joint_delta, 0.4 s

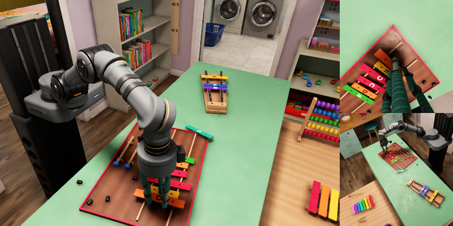R joints 22 -3 49 61 -24 82 -53, 656 -213 50, 1 -2 -100, 19 -98 2, 37. Torso joints 700. Base. Camera 874 -590 665, -36 73 -58, 89 45 2

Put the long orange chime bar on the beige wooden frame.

R443464396667524427602491 B500500500
